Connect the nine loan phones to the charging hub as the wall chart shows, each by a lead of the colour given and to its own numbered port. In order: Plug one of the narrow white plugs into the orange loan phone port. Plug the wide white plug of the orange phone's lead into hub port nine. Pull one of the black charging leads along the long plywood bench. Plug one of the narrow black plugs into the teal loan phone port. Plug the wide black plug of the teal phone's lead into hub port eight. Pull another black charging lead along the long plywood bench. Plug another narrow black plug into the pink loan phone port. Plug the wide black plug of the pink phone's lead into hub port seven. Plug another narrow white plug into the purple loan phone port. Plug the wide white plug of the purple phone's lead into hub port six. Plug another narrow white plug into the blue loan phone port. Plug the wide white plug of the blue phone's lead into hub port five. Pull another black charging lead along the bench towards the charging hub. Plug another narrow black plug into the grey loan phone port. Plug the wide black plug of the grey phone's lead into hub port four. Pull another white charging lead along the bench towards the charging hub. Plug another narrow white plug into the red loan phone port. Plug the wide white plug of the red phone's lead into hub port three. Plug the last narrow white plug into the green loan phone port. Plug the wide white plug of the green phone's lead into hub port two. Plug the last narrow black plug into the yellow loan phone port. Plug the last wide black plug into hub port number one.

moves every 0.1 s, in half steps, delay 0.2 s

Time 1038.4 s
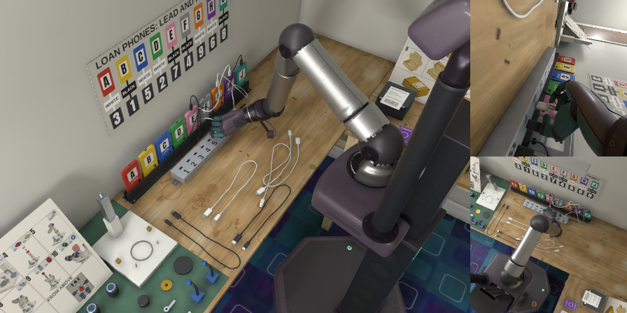C550 R485779519429549551440495420015t517525607i517567608m506543570r490541561l478540555e546670490

R502494498502560498500l500500502
R502496498500558498500r500500502
R504498499500542498500m500500501r500500502
R504500497500524498500
hold
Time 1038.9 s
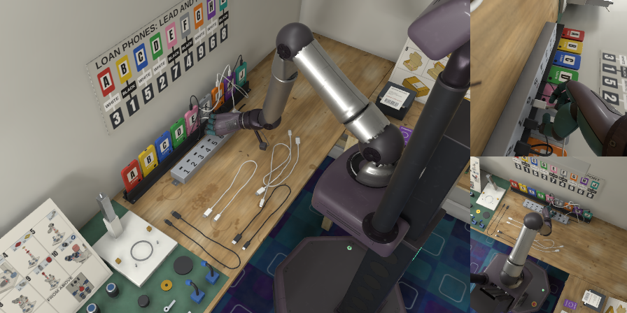C550 R485778520454549574414496449012t518527607i517566608m506544574r490541564l479539559e544665482

Rr500500501
hold
hold
R500498500499500504500t500505500i501495500
R500496498497500507500
R500496498497500507500i501495500
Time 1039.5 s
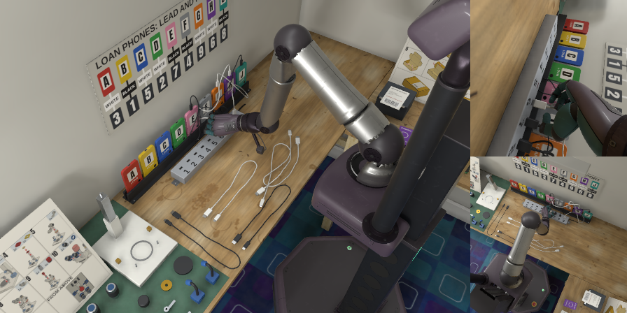C550 R486778520460550577411497455012t517528607i517566608m506544574r490540566l479539560e542664480

R502498500497500507500i500495500
R504500501497500507500t500501500i500495500
R505502503497500507500t500502500
R505504503t500503500
R505506503t500504500
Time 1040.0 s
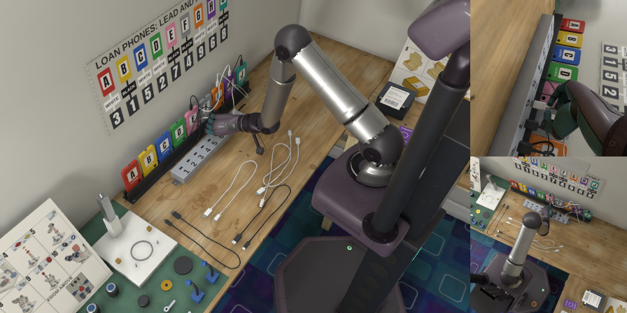C550 R486778519457549576411492455002t517533607i518558608m507544574r490541566l479539560e542665481

R504508501498500502500t500502500
R504510501t501502498i501495498m500500499r500500499l500500499
R502512500m500500497r500500498l500500498
R500516498t501502498r500500497
R502518498m500500497l500500498
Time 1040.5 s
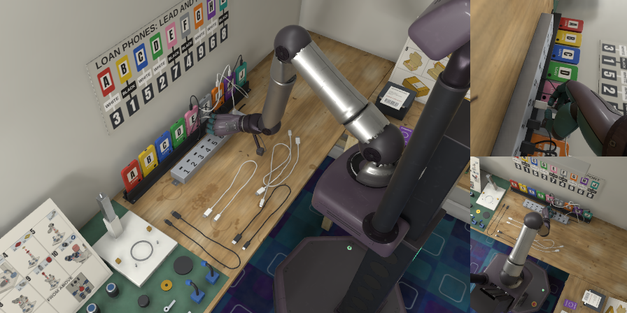C550 R486778520456549575411489455000t517536606i519556608m507544574r490541566l479539559e543666483

R506520499r500500498
R508520500t502503499i501495498
R506514501t502504499i501494498m500500498r500501498l501501498
R506506501
R506498499t502505498i501493497m500500497r499501498l500501498
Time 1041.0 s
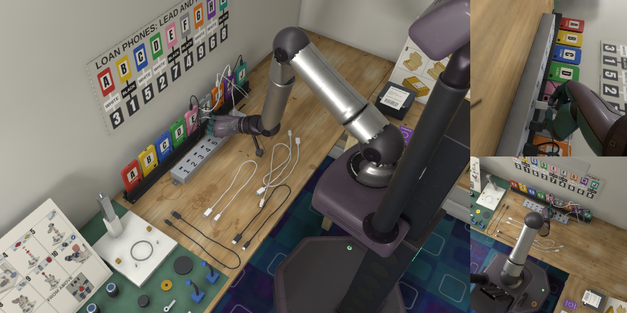C550 R486780520456549575411489455000t516536605i519556607m507544570r490541562l478539557e542668483

Rt502506498r499501498l500500498
R504498499t502507497i501493497m500500497r500501497l500500498
Rl500501498
Rt501505498m500501497r500501497l500501498
Rt501504498i501496498
